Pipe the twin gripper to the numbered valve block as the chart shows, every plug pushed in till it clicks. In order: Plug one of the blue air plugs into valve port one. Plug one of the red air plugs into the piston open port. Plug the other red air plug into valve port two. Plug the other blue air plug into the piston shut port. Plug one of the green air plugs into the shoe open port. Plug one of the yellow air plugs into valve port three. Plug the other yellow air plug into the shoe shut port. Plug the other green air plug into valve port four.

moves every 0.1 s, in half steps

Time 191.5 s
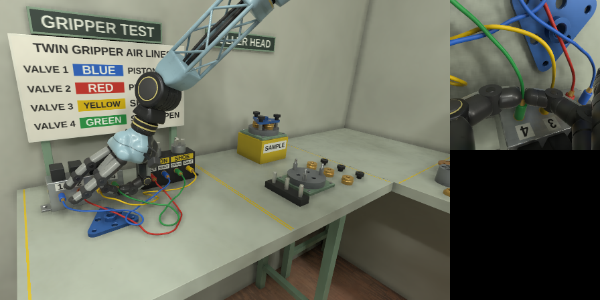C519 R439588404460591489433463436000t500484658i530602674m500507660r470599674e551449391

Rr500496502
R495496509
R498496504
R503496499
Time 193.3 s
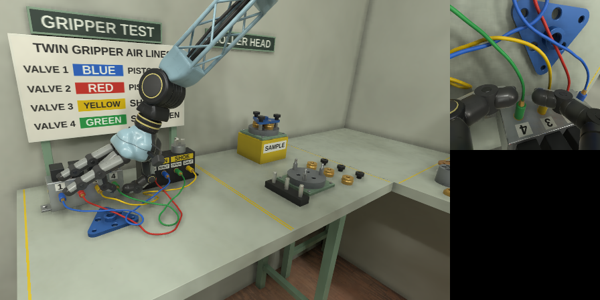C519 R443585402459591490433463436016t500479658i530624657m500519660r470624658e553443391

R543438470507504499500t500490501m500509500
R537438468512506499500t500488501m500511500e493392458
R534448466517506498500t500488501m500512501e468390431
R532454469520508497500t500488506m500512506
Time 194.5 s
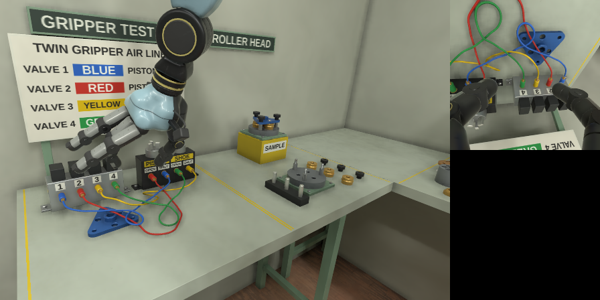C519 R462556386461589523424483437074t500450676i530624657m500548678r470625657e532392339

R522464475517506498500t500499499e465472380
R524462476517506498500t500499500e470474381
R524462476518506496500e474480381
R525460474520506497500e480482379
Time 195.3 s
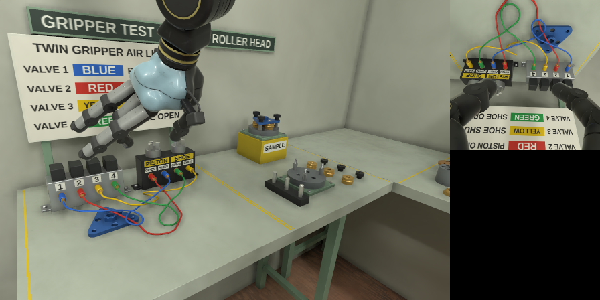C519 R471540377466582545419499441075t500450676i530624657m500548678r470625657e526383296

hold
hold
hold
hold
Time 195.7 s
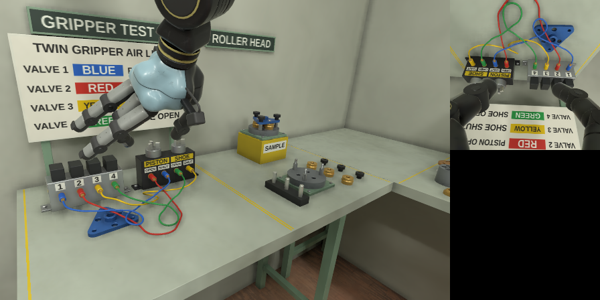C519 R471540376466582546419500441075t500450676i530624657m500548678r470625657e525384293

hold
hold
hold
hold
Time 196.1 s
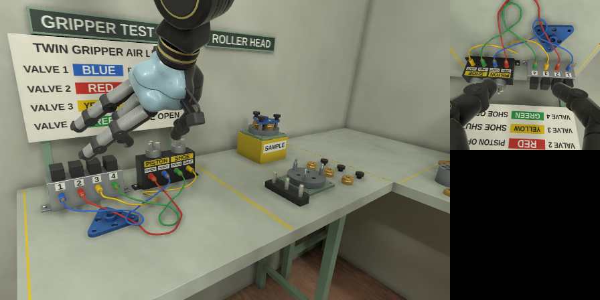C519 R471540376466582546419500441075t500450676i530624657m500548678r470625657e525384293

hold
hold
hold
hold
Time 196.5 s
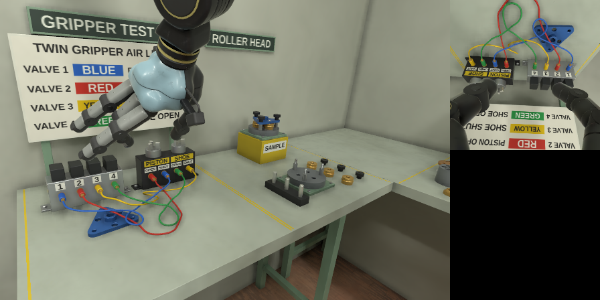C519 R471540376466582547419500441075t500450676i530624657m500548678r470625657e525384293

done
